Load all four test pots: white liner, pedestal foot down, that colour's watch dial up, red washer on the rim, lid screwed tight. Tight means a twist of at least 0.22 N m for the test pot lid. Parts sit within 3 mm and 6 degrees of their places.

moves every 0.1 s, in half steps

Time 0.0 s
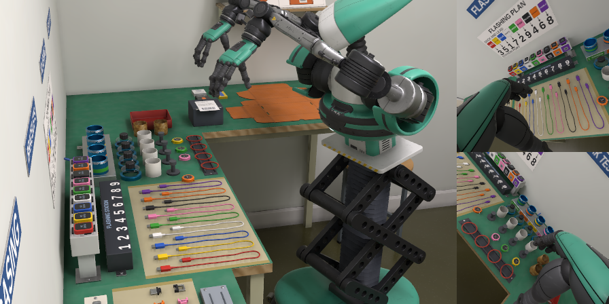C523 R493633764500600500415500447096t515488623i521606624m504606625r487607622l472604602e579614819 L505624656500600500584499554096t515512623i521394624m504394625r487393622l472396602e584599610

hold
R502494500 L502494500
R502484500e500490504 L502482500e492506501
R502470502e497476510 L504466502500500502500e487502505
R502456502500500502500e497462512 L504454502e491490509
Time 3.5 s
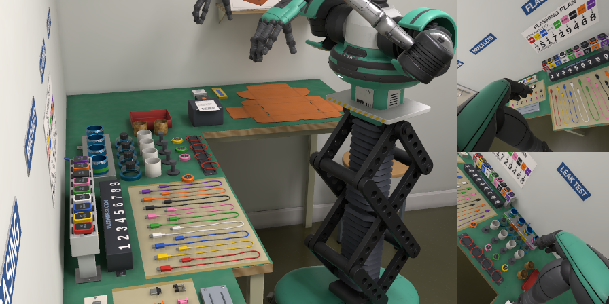C523 R493596764501600500415501447096t515488623i521606624m504606625r487607622l472604602e575577825 L532587608500600501584499554096t515512623i521394624m504394625r487393622l472396602e616584592

L588498424
L595500433e598510480
L598500439
L604498446
L605498452
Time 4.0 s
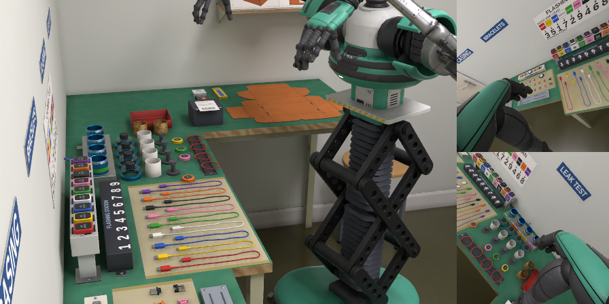C523 R493596764501600500415501447096t515488623i521606624m504606625r487607622l472604602e576577825 L558587592500600501584500554096t515512623i521394624m504394625r487393622l472396602e642588587

L608498460
L612500467
L613500473
L615500477
L614498481
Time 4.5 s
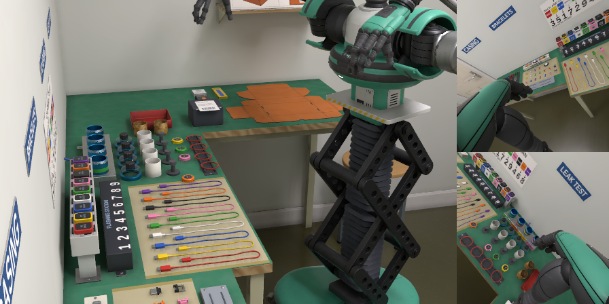C523 R493596764501600500415501447096t515488623i521606624m504606625r487607622l472604602e575577825 L587587584500600500584500554096t515512623i521394624m504394625r487393622l472396602e673589594

L616498483
L616500485
L616500485e588508581
L614500485
L612500483
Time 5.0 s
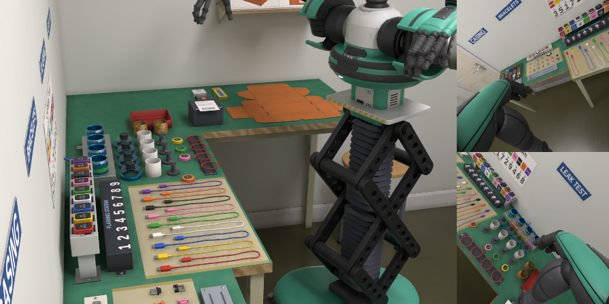C523 R493596764501600500415500447096t515488623i521606624m504606625r487607622l472604602e575577825 L617587580500600500584500554096t515512623i521394624m504394625r487393622l472396602e699589615

L598500486
L577500490
L543500494
hold
L500500498
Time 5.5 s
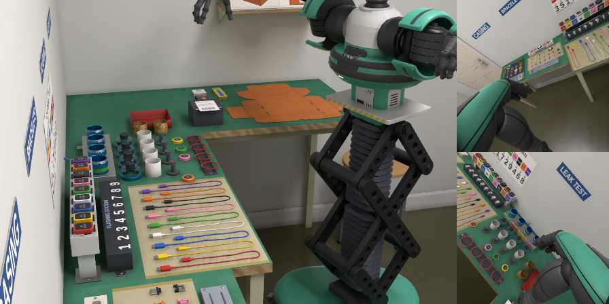C523 R493596764500600500415500447096t515488623i521606624m504606625r487607622l472604602e575577825 L630587578500600501584499554096t515512623i521394624m504394625r487393622l472396602e706592625

hold
hold
B504497499
B512493498
B521488496
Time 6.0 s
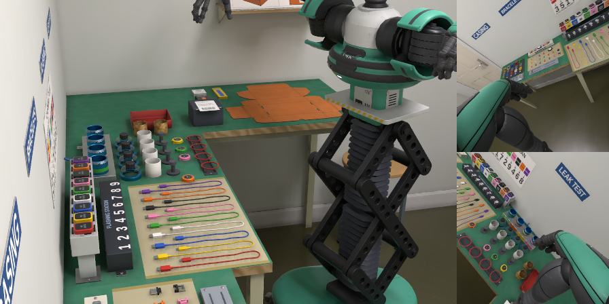C523 R492595764500600500415500447096t515488623i521606624m504606625r487607622l472604602e574577825 L629587578500600501585500553096t515512623i521394624m504394625r487393622l472396602e703592625

B530483494
B537478492
B542475491
L494498501 B544474491
B546473491
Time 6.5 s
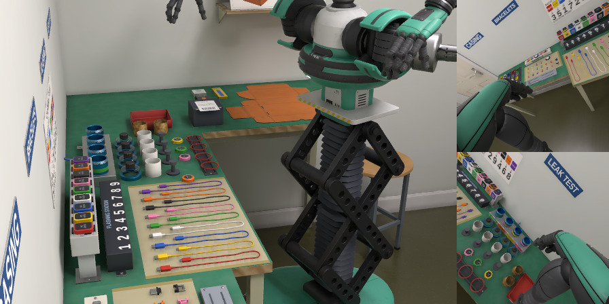C523 R468596767501600500414501450096t515488623i521606624m504606625r487607622l472604602e555577826 L598587577501600501586499551096t515512623i521394624m504394625r487393622l472396602e679592622

B546473491
B544474491
B540476491
B535479492
B529483494
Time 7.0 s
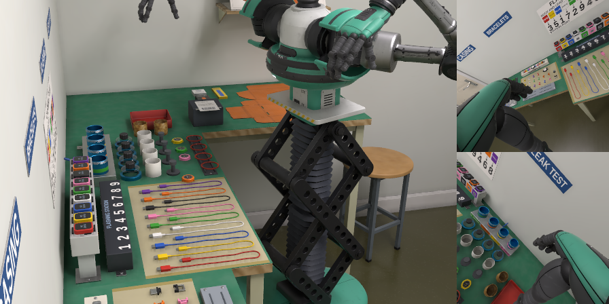C523 R446596771501600500412501452096t515488623i521606624m504606625r487607622l472604602e533577827 L571587577501600501588499548096t515512623i521394624m504394625r487393622l472396602e650592619

B521488496
B512493498
hold
hold
hold
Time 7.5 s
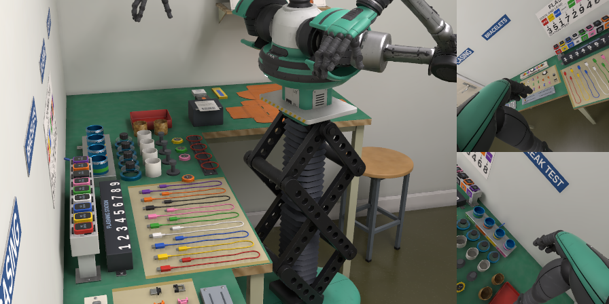C523 R441596772501600500412500453096t515488623i521606624m504606625r487607622l472604602e527577827 L565587577501600501588499548096t515512623i521394624m504394625r487393622l472396602e643592619

hold
hold
hold
hold
hold
